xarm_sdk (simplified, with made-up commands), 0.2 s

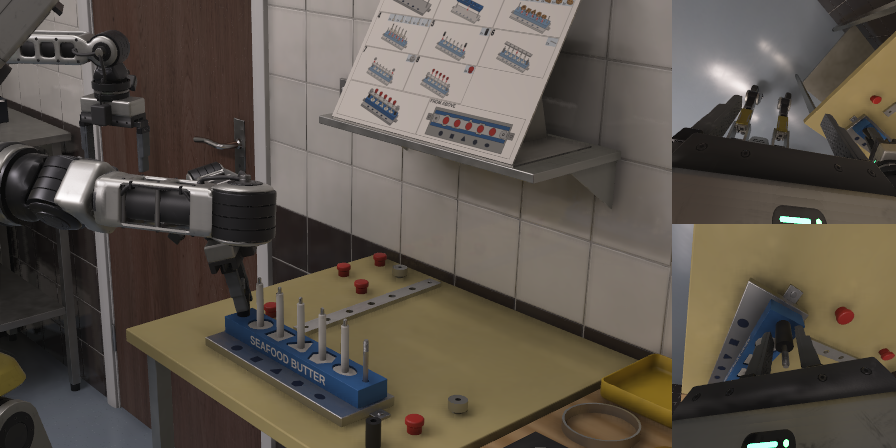R 289 -378 74, 8 -24 -97, 94 35 0, 31. L 401 -48 248, 0 0 -100, 0 -100 0, 110. Base. Camera -1106 -1205 757, 86 40 -32, 43 -90 0
right.set_servo_cartesian([288.5, -378.3, 73.8, -179.8, 14.5, 110.3])
right.set_gripper_position(237)
left.set_servo_cartesian([400.9, -48.2, 248.1, 180.0, 0.0, 0.1])
left.set_gripper_position(850)
base.move(0.0, 0.0, 0.0)

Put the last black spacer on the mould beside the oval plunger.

right.set_servo_cartesian([288.5, -378.3, 100.8, -179.8, 14.5, 110.3])
